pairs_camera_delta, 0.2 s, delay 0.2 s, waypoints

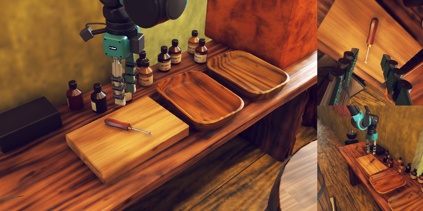R -79 -35 867, 0 80 60, 38 -56 74, 44. Camera 653, 0 -80 -60

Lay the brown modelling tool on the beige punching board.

done
